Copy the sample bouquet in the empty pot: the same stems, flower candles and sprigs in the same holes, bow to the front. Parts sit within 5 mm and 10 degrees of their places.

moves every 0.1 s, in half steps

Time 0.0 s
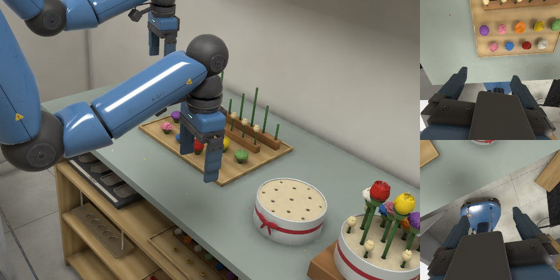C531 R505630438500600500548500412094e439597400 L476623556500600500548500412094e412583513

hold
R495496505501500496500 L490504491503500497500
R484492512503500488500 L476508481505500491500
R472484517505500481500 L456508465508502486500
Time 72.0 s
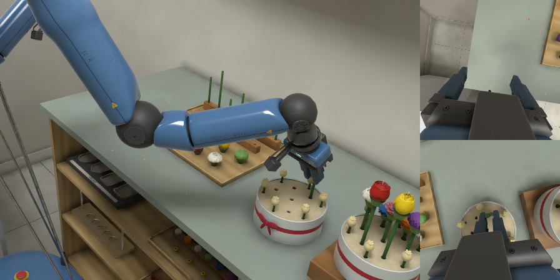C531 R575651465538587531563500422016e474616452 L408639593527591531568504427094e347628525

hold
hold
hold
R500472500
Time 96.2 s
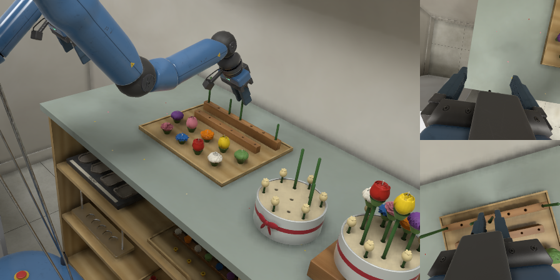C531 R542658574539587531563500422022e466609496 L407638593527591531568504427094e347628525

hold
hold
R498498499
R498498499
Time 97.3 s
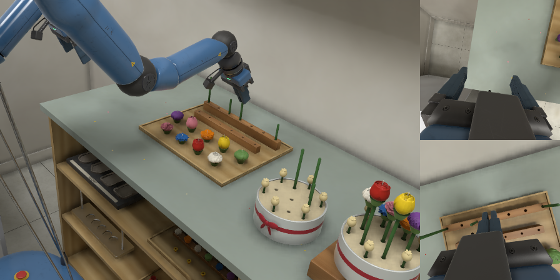C531 R542658575539587531563500422006e466609497 L407639593527591531568504427094e347628525

hold
R500474500
R501448498
R502434484
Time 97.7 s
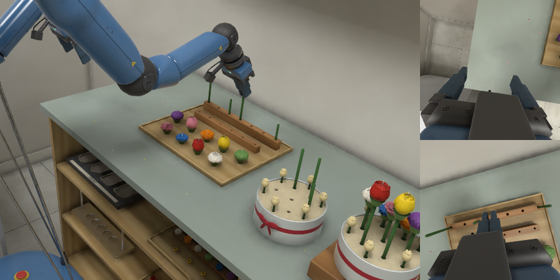C531 R542650574539587532563500422006e466609497 L408639593527591531568504427094e347628525

R506434462
R512446433
R519460410
R522472398
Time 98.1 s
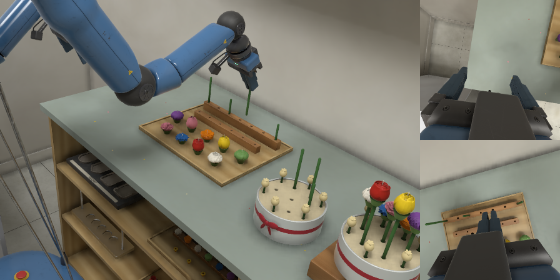C531 R545639558539587532563500422006e466612490 L407639593527591531568504427094e347628525

R523478394
R521482392
R521484392
R521488392
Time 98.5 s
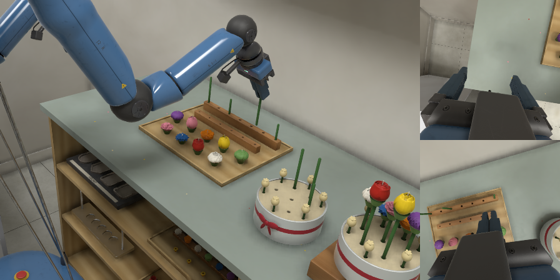C531 R550635535539587532563500422006e466617479 L407639593527591531568504427094e347628525

R521490392
R523488394
R521488392
R521488392
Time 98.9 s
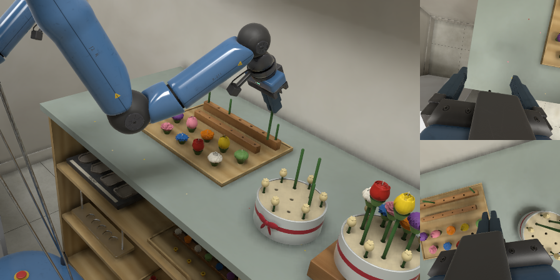C531 R555632511539587532563501422006e466619470 L408639593527591531568504427094e347628525

R521490394
R521490394
R521492394
R523496394
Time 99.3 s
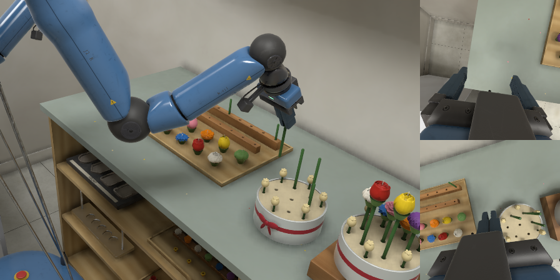C531 R560631488539587532563501422006e468619461 L407639593527591531568504427094e347628525

R523502394
R520512398
R517522407
R513534437
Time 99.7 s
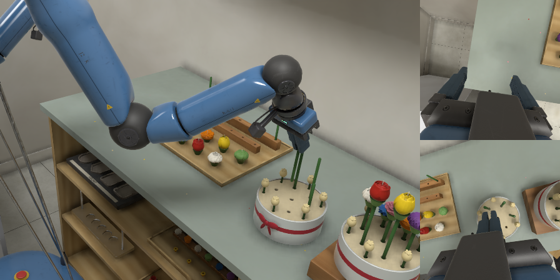C531 R565634467538587532563501422006e470618453 L408638593527591531568504427094e347628525

R507538469
R501526490
hold
hold
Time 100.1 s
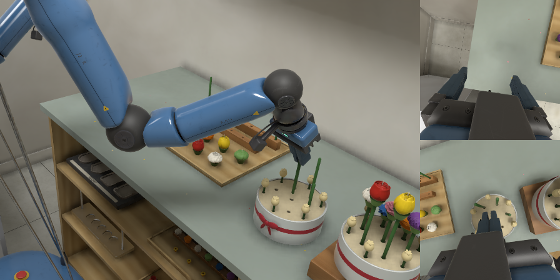C531 R565639465539587531563500422006e469619452 L407639593527591531568504427094e347628525

hold
R501506498
R502514499
R502516501
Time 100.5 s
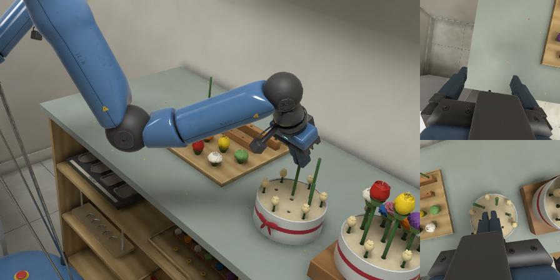C531 R565641464539587531563500422006e469619452 L408638593527591531568504427094e347628525

R500514500
R498514499
R498516499
R500522500
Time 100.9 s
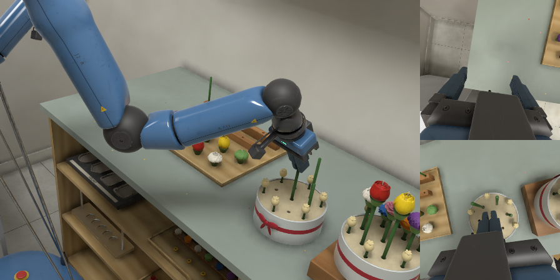C531 R565644464539587531563500422006e467620452 L407639593527591531568504427094e347628525

R500528500
R500534500
R500536500
R500532500
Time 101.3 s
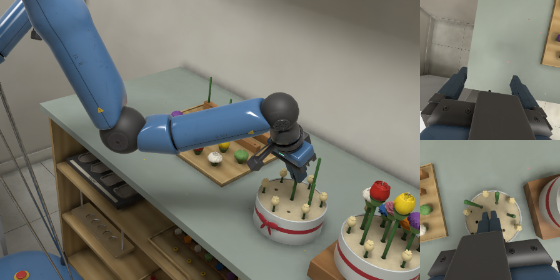C531 R565652464538587531563500422006e466620452 L408639593527591531568504427094e347628525

R498526499
R498514499
hold
R500500500499500502500
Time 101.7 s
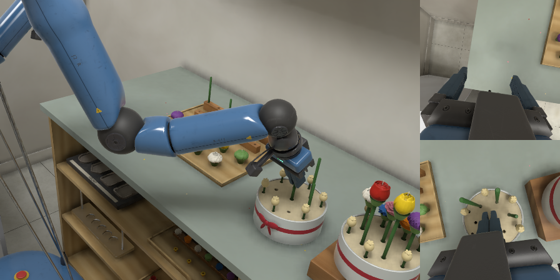C531 R565655464539587531563500422006e465621452 L408639593527591531568504427094e347628525

hold
hold
R500498500500500500510
R500498500500500500509
hold
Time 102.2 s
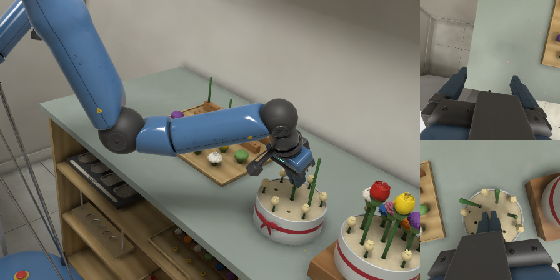C531 R565654464538587531563500422006e465621452 L407639593527591531568504427094e347628525

hold
hold
hold
hold
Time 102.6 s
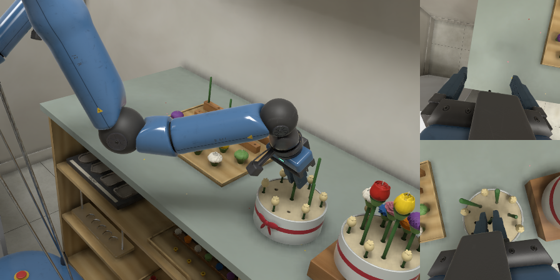C531 R565654464538587531563501422015e465621452 L408639593527591531568504427094e347628525

R498500499
hold
hold
hold
R500476500
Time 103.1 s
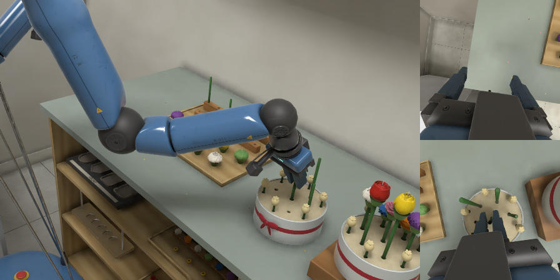C531 R565654464538587531563501422015e465621452 L407639593527591531568504427094e347628525

R501450502
R500426508500502500500
R499416520499504502507
R497430547498506501500
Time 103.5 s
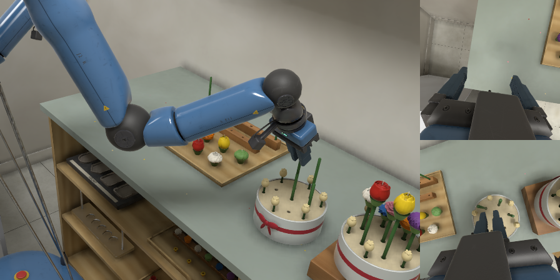C531 R565640467538587531561501421015e469619453 L408638593527591531568504427094e347628525

R496460576498508501500
R493488593499508504500
R494508598499508504500
R494524598499508502500
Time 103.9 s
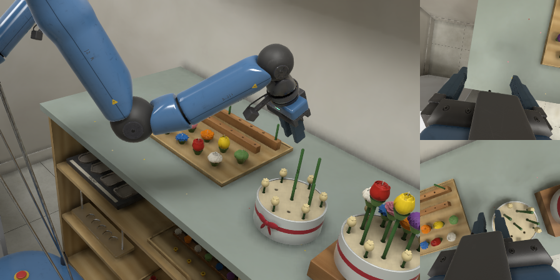C531 R564637488539588526556500417022e470618460 L407639593527591531568504427094e347628525

R492532595499508502500
R491536593499508502500
R493536593499508502500
R493538593499508502500
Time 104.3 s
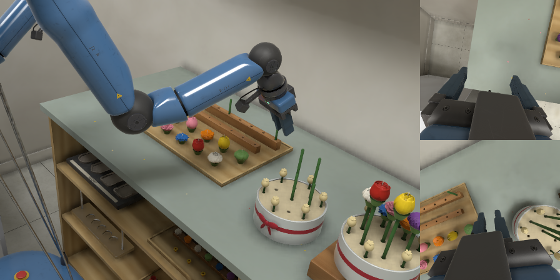C531 R562645509538589523550501414022e468618468 L407638593527591531568504427094e347628525

R493540593499508502500
R491540593499508502500
R493538592498508501500
R493538587498508501500
